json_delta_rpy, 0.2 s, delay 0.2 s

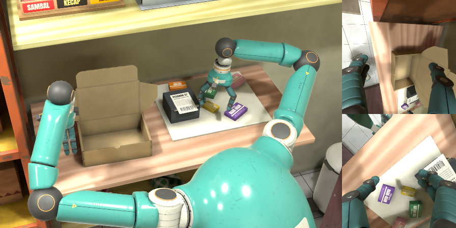R 403 -248 1005, -4 11 -99, 84 54 3, 85, tips 0 -52 146, 12 50 147, -12 50 147. L 505 305 1102, 33 -16 -93, 85 -37 37, 126, tips 0 75 145, 12 -74 147, -12 -74 147. Base. Camera -589 774 2194, 58 -47 -66, -61 -79 2

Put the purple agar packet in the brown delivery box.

{"right": {"position": {"x": 4.4, "y": -43.3, "z": -6.9}, "rotation": {"roll": 0.6, "pitch": 0.8, "yaw": -7.6}, "grip": 0.68}}
